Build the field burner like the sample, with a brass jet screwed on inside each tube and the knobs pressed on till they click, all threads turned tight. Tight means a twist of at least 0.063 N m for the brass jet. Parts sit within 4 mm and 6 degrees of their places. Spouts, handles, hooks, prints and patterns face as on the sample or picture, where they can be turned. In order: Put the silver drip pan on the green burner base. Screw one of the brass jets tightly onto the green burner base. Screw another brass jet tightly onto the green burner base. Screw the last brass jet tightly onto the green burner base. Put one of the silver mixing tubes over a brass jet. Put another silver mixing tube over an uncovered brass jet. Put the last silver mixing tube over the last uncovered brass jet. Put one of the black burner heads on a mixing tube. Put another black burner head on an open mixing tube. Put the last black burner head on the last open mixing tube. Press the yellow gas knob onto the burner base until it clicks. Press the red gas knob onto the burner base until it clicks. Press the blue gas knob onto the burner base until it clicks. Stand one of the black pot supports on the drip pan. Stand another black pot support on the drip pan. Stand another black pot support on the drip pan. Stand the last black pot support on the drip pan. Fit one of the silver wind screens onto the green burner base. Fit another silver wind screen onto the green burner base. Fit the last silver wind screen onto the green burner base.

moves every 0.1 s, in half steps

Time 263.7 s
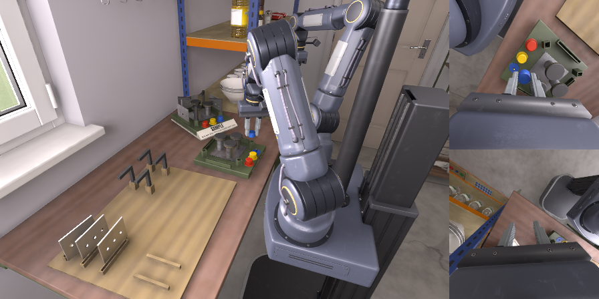C533 R574595540500600500530500404040e603522468 L529626472499600500401499485025e526531400

L548540544500498498500
L529562525
L515568511502498500500
L504552502
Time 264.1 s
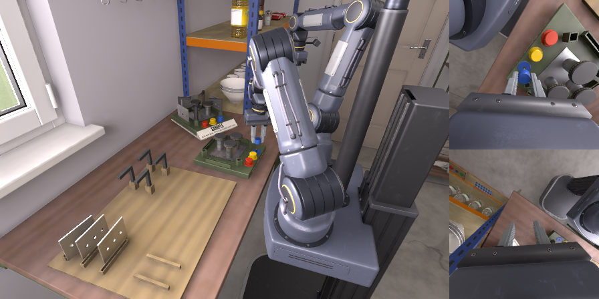C533 R574595540500600500530500404040e603522468 L534638477500600500401500483025e528536411

L500530498
L500514496
L500508496
L500504498
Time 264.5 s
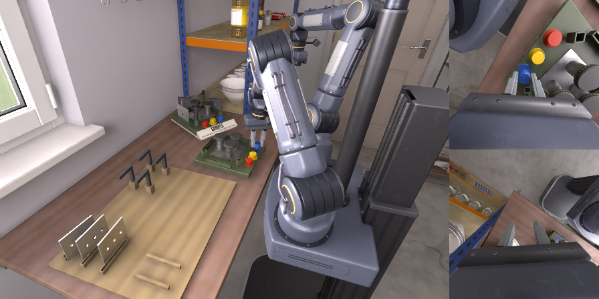C533 R574594540500600500530500404040e603522468 L534642477500600500401500483025e527538413

hold
L502500498
L502500498
hold
